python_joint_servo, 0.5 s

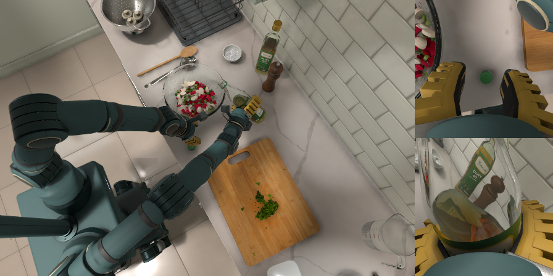R joints -18 71 -8 71 149 43 -41, 795 123 135, 79 61 -5, 41 -48 78, 61. L joints -51 37 -47 118 24 15 151, 555 93 140, 41 -7 -91, -29 -95 -6, 42. Torso joints 152. Camera 442 -224 1087, 15 28 -95, 89 -45 1
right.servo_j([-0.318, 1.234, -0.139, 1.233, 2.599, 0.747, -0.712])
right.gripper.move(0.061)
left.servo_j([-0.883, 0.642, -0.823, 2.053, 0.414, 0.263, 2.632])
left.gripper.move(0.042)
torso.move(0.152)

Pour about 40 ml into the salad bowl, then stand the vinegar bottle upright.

right.servo_j([-0.235, 1.218, 0.005, 1.233, 2.567, 0.679, -0.434])
right.gripper.move(0.052)
left.servo_j([-0.885, 0.641, -0.824, 2.054, 0.413, 0.263, 2.633])
left.gripper.move(0.041)
